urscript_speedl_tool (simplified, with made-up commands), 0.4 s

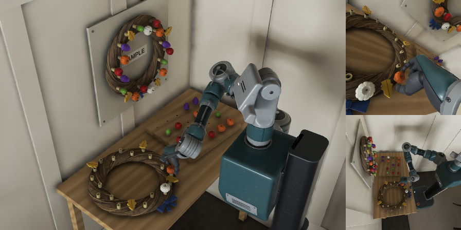R 0 1230 1203, -1 100 2, -51 -2 86, 32, tips 14 15 124, 15 79 126, 7 44 68, -10 42 59, -22 40 54. Base. Camera 1317, 0 62 78, 100 0 0

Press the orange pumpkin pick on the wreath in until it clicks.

speedl(in_tool([0.002, -0.064, -0.029, 0.00, 0.00, 0.00]), a=5)
rq_move(167)
set_thumb([0.000, 0.000, 0.000])
set_index([0.000, -0.003, 0.000])
set_middle([0.000, 0.000, 0.009])
set_ring([0.000, -0.007, 0.011])
set_little([-0.001, 0.000, 0.005])
set_base([0.000, 0.000, 0.000])
